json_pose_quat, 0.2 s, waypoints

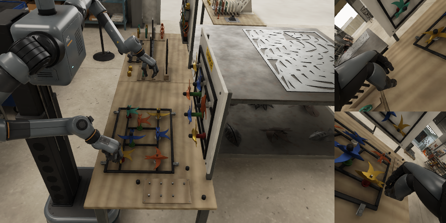R 290 -247 87, 6 -1 -100, 99 -12 6, 10, tips 16 31 124, 24 57 126, 6 57 124, -13 41 58. L 414 400 135, 1 1 -100, -99 17 0, 26, tips 16 -26 124, 25 -68 125, 6 -68 124, -13 -40 66. Base. Camera 485 -966 913, 3 79 -62, 100 -1 4
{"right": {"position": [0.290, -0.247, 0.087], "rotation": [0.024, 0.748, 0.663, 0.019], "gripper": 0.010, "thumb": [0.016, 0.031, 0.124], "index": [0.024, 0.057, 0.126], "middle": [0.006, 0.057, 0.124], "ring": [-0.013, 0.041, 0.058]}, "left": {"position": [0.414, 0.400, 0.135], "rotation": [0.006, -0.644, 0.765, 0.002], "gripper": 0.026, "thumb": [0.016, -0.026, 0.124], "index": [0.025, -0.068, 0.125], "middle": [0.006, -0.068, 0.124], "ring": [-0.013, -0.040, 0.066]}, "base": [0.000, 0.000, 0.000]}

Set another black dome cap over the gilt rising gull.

{"right": {"position": [0.302, -0.208, 0.097], "rotation": [0.018, 0.681, 0.732, 0.024], "gripper": 0.000, "thumb": [0.018, 0.044, 0.120], "index": [0.023, 0.049, 0.123], "middle": [0.006, 0.054, 0.123], "ring": [-0.013, 0.041, 0.057]}, "left": {"index": [0.025, -0.069, 0.125]}}
